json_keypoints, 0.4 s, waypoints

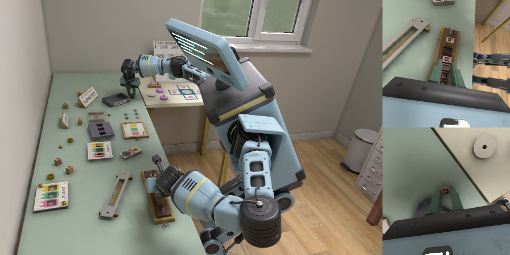R 537 -690 33, -9 -33 -94, -97 24 0, 21. L 378 215 60, 15 -70 -70, -98 -21 0, 21. Base. Camera 410 1089 803, -13 -86 -48, -99 10 10
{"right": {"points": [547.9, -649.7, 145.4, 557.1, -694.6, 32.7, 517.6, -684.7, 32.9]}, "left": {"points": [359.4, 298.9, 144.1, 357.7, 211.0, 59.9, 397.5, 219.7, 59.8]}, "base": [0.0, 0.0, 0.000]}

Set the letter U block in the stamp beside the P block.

{"right": {"points": [548.0, -649.9, 145.2, 553.9, -694.0, 32.4, 520.9, -685.8, 32.6]}, "left": {"points": [360.0, 299.3, 144.4, 349.8, 209.7, 60.2, 406.2, 222.0, 60.1]}, "base": [-0.1, -0.3, 0.000]}
